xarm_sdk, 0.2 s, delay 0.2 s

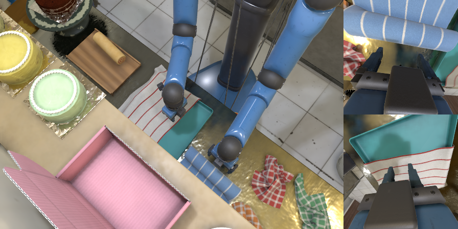R 455 -51 928, 0 0 -100, 98 -20 0, 40. L 524 203 890, 6 -2 -100, -20 -98 1, 94. Base. Camera 769 198 2078, -25 -22 -94, -53 85 -5
right.set_servo_cartesian([455.2, -51.5, 928.0, -179.9, 0.1, 78.5])
right.set_gripper_position(358)
left.set_servo_cartesian([523.9, 202.9, 890.0, 179.6, -3.3, -11.7])
left.set_gripper_position(849)
base.move(0.0, 0.0, 0.0)

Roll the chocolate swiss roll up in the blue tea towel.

right.set_servo_cartesian([455.1, -51.5, 928.2, -179.9, 0.1, 78.5])
left.set_servo_cartesian([516.1, 204.9, 853.1, 179.7, -3.2, -11.7])
